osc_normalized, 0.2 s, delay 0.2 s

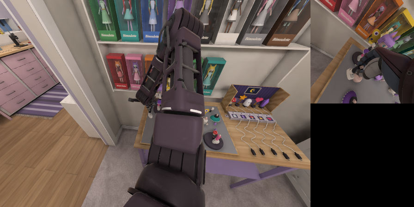R 283 -484 961, 0 0 -100, 13 -99 0, 11, tips 13 27 104, 19 51 105, 6 51 105, -9 35 47, -18 35 43. Base. Head -68 43. Camera 81 -80 1427, 27 -67 -69, -93 -38 0

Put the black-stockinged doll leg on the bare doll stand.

[-0.002, 0.007, 0.013, 0.000, 0.000, 0.016, 1.00, 0.000, 0.000, 0.000, 0.000, 0.000, 0.000, 0.000, 0.000, 0.000, 0.000, 0.000, 0.000, 0.000, 0.000, 0.000, 0.000, 0.000, 0.000, 0.000, 0.000]
